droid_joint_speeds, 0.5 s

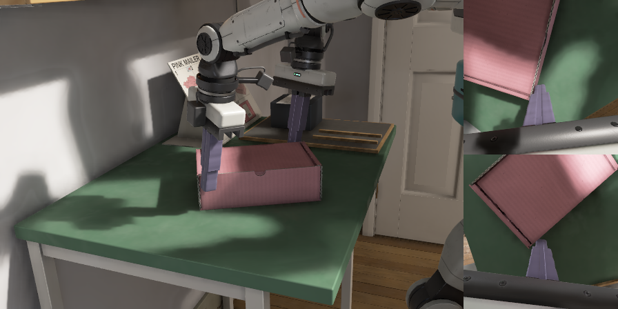R joints 86 36 -94 109 -103 79 24, 453 -109 865, 15 6 -99, 77 -63 8, 0. L joints 99 17 -117 65 -73 61 -103, 613 103 862, 15 -11 -98, -54 83 -18, 0. Torso joints 343. Camera 481 904 1200, 10 -94 -33, -99 -9 -5

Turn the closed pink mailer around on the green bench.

[-0.02, -0.16, 0.03, 0.07, 0.05, 0.09, 0.55, 1.00, -0.10, -0.30, 0.04, -0.49, 0.08, 0.06, -0.16, 1.00, 0.002]
